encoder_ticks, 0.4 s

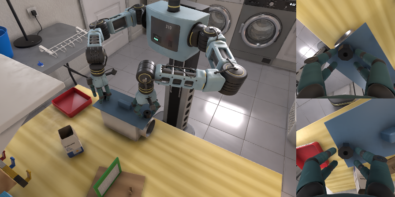R joints 85 10 -80 69 -103 95 155, 547 -13 152, 8 -1 -100, 12 99 0, 42, tips 19 -29 131, 19 29 131, -19 29 131, -19 -28 131. L joints 83 54 -79 106 91 -94 -155, 460 206 151, -4 -7 -100, 89 -45 0, 42, tips 19 29 131, 19 -29 131, -19 -29 131, -19 28 131. Torso joints 768. Base. Camera 840 606 756, -51 -51 -69, -71 71 -1
3012,2158,1142,2837,878,3128,3814,42,19,-29,131,19,29,131,-19,29,131,-19,-28,131,2993,2658,1145,3250,3088,979,286,42,19,29,131,19,-29,131,-19,-29,131,-19,28,131,768,0,0,2048

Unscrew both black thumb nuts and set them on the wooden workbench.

3013,2155,1142,2832,876,3133,3848,29,19,-24,131,19,22,131,-19,22,131,-19,-23,131,2992,2660,1148,3252,3094,974,245,29,19,22,131,19,-22,131,-19,-22,131,-19,21,131,768,0,0,2048
